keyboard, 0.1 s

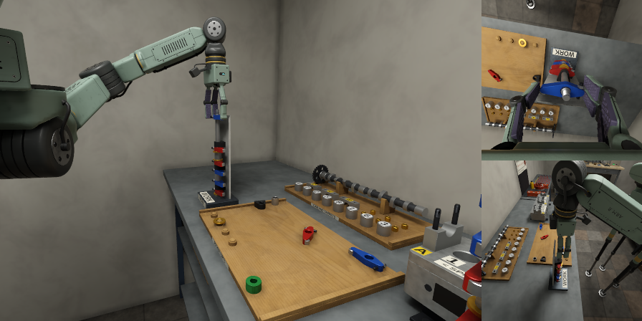R -76 24 839, 1 100 1, -51 0 86, 76. Base. Camera 327, 0 21 98, 100 0 0

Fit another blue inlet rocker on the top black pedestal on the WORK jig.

> f10 i2 l3 x4
